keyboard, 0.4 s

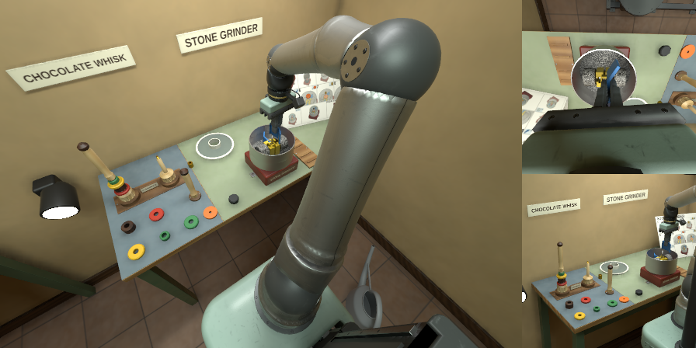R 52 464 576, -1 100 -1, -77 -1 -64, 4. Camera 700, 0 78 63, 100 0 0

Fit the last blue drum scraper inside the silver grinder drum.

> d11 f36 w2 e5 x4
